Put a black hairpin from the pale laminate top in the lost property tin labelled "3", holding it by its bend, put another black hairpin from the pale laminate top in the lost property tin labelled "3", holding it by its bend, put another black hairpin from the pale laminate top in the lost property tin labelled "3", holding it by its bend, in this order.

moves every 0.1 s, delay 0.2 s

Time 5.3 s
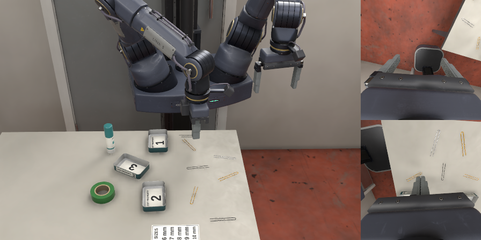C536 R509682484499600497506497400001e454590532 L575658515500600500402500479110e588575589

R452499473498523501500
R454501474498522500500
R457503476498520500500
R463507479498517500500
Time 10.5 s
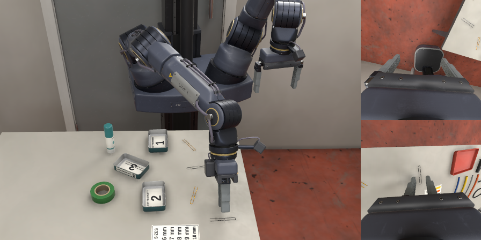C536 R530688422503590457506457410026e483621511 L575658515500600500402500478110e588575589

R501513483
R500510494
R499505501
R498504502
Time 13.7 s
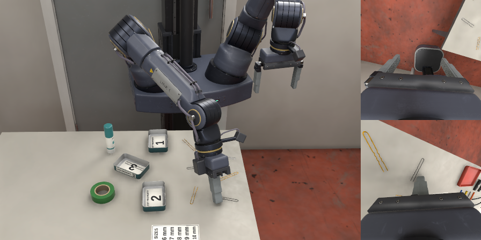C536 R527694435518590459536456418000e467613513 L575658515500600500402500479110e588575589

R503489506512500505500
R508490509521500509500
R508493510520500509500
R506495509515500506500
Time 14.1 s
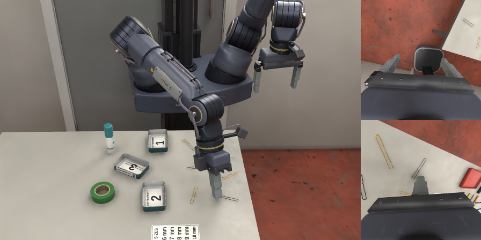C536 R528691437511596475539472412000e472617511 L575658515500600500402500478110e588575589

R503496507512500505500
R504496506512500505500
R504497506510500505500
R502498505
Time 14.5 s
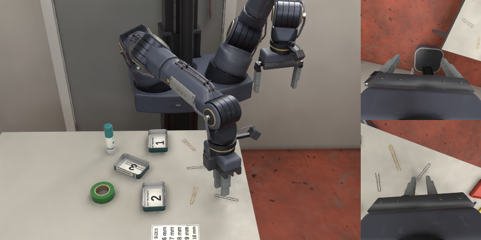C536 R530689440503600495540495409026e486629509 L575658515500600500402500479110e588575589

hold
R497499501500500500500
R498500501
hold
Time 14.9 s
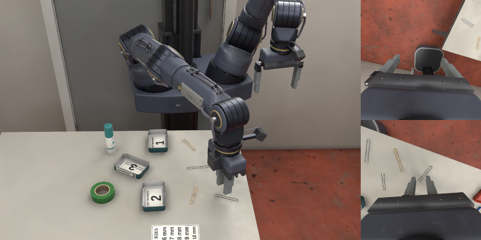C536 R531688441501600500541500409026e493634509 L575658515500600500402500479110e588575589

R500499501499504500474
R501499497496515501500
R501499492493526502500
R502499489490534501500
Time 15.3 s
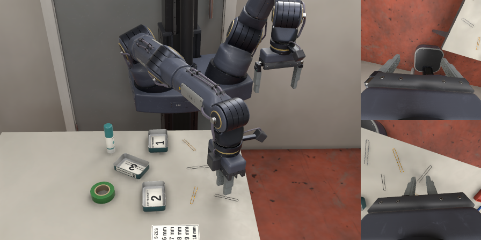C536 R531689440500600498532498405026e493634509 L575658515500600500402500478110e588575589

R503499489489537500500
R502498490489534499500
R502501492491528498500
R500507496495516498500
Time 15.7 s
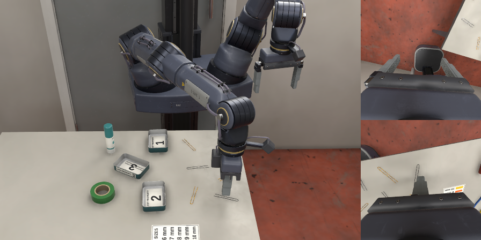C536 R533688435495599485483484403000e494631511 L575658515500600500402500479110e588575589

R500512500
R499512501
R499509501
R499507502
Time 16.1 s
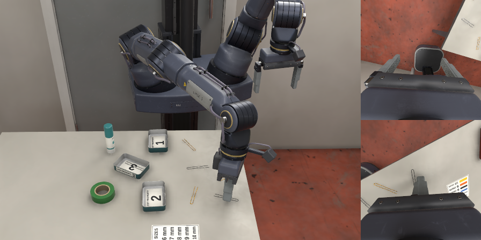C536 R533693434494598481469480407000e494631510 L575658515500600500402500479110e588575589

R499505502
R500502504
R501502507500498500500
R502502509500495500500
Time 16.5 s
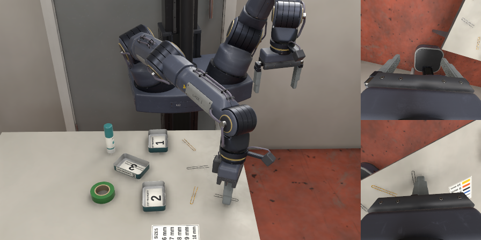C536 R533694434494598481469480407000e493631510 L575658515500600500402500479110e588575589

R503502510501493500500
R503502510501492500500
R503502509501492500500
R503502509501492500500
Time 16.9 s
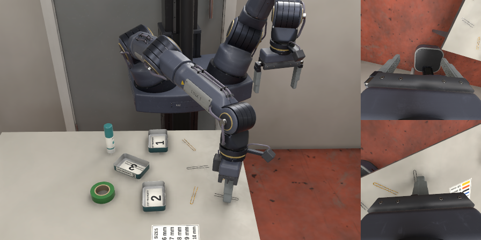C536 R533694436495598479477479405000e490626511 L575658515500600500402500479110e588575589

R502502509501492500500
R502502510501492500500
R502502509502492500500
R502502509502492500500
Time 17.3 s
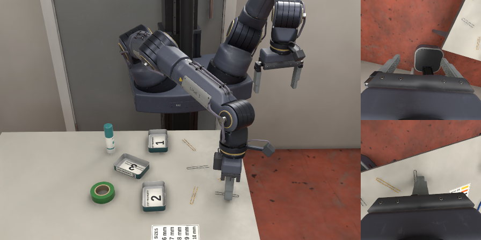C536 R534694438497598479488478403000e487623511 L575658515500600500402500478110e588575589

R502502509501492500500e492499498
R502502510501492500500
R501500509501492500500
R501496507
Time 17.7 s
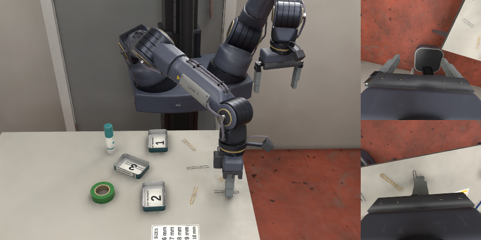C536 R535694441500598479499479402000e484621511 L575658515500600500402500479110e588575589

R502491505502498500526
R506488505507500500500
R510489507512500499500
R512491509514500499500
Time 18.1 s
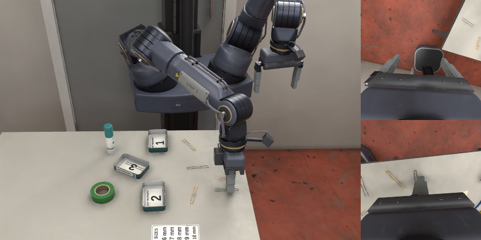C536 R536692443500599484503484401005e485622511 L575658515500600500402500478110e588575589

R510492509512500499500
R506495507
hold
hold
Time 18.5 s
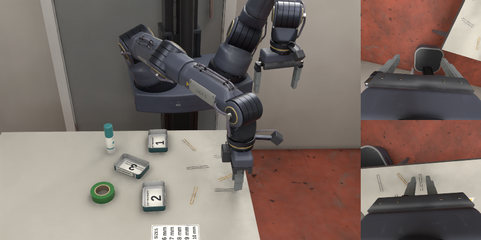C536 R541689446502600500503500400026e496632511 L575658515500600500402500479110e588575589

hold
hold
R499499501
R498499501
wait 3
